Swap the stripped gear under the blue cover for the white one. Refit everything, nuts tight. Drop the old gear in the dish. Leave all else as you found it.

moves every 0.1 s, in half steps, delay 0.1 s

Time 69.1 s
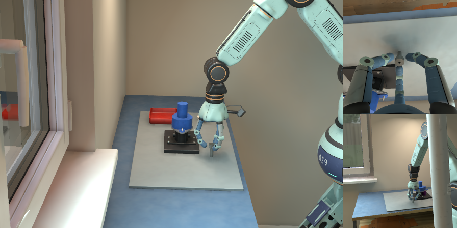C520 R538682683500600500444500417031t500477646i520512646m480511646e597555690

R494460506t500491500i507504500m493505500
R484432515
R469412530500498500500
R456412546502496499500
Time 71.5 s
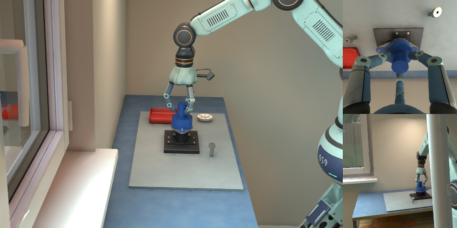C520 R514660708500600500449500414039t500473646i524514647m476514647e592559701

Rt500502499i496498498m504498498
Rt500506497i491495495m509495495
Rt500511494i485491491m515492491
Rt500512495i484491492m515491492
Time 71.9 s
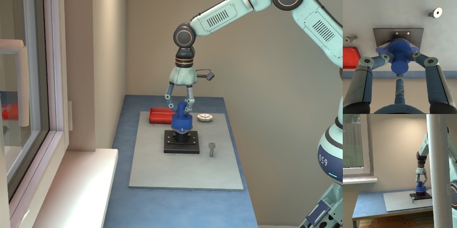C520 R514660708500600499450500414031t500476646i520512646m480511646e591559701

R500488500
R500464500i485491493m514492493
R500442500
R500434500
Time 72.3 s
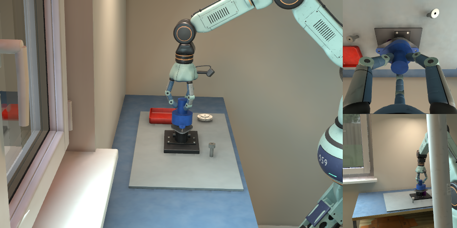C520 R514655708500600499450500414030t500477646i520512646m480511646e593558701

R500434500
R500434500
R500442493
R497454478
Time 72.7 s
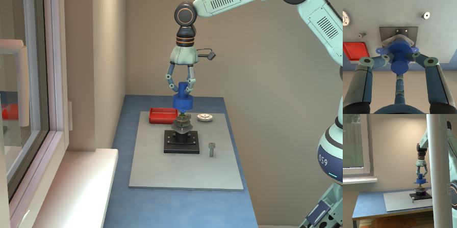C520 R514641708500600499450499414030t500477646i520511646m480511646e597554701

R496474455502500499500
R495496424
R494516401500500500500
R493528392
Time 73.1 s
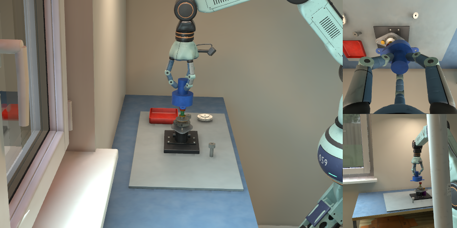C520 R513637693500600500450500414030t500477646i520511646m480511646e597554695

R494536393
R494542396
R495556405
R495574424
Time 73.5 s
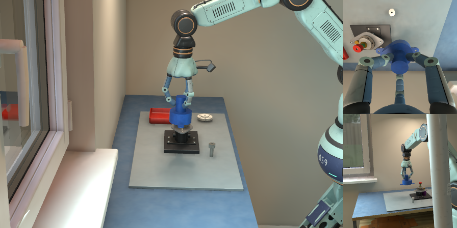C520 R512647671500600501450501414030t500477646i520511646m480511646e593559686

R496592447
R498602472
R499602488
R501582497
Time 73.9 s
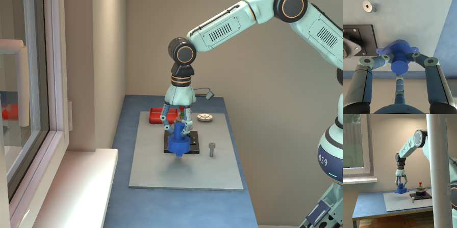C520 R511668663500600500449501414030t500477646i520511646m480511646e587567682

R500558500
R500534500
R500518500t500507498i492495497m508495497
Rt500501500i499499500m501500500
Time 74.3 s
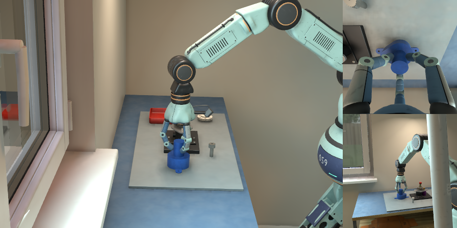C520 R511677663500600500449500414030t500477646i520512646m480511646e584571681

Rt500498500i502501500m498501500
Rt500496500i503502500m497502500
Rt500495500i504502500m496502500
hold
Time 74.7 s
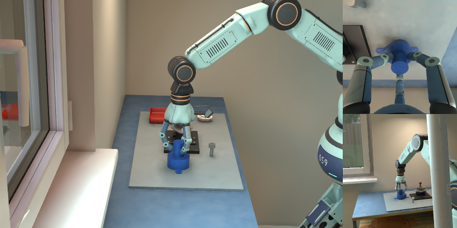C520 R511677663500600500449500414038t500472646i523513646m477513646e584571681

Ri503502500
R500492500t500499500m498501500
R500476500
R500466500
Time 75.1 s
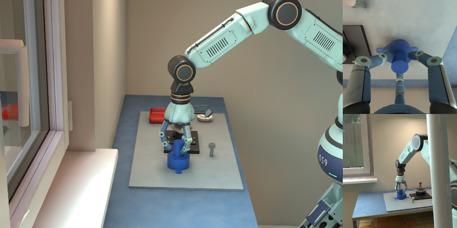C520 R511675663500600500449500414043t500470646i526515646m475514646e584570681

R500464500m499501500
R501470502500510500500
R499472506500532500500
R501472512500560500500
